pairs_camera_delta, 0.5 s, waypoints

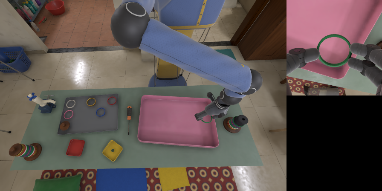R 372 124 769, 5 47 88, 97 -23 7, 53, tips 0 -38 163, 15 37 165, -15 37 165. Base. Camera 914, -4 -48 -88

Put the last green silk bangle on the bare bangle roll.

position x=+200 y=+2 z=-8 rotation rx=+0.1 ry=+7.5 rz=+13.7 grip=-15 thumb thumb_x=+0 thumb_y=+6 thumb_z=-2 index index_x=+0 index_y=-5 index_z=-1 middle middle_x=+0 middle_y=-4 middle_z=-1
